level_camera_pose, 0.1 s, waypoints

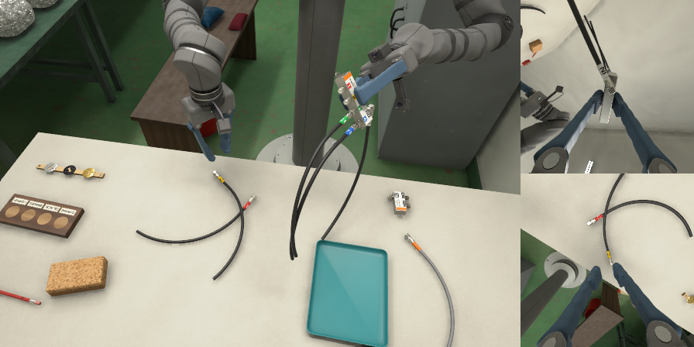R -123 646 586, 0 100 0, -83 0 -56, 24. L 153 449 526, -61 -13 -78, 64 -66 -39, 16. Camera 753, -3 78 62, 100 4 0
R469662397500600500417500444024 L538612382439487422564434461016

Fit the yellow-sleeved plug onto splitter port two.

R470670394500600500417500444018 L538612382438487422564434460000
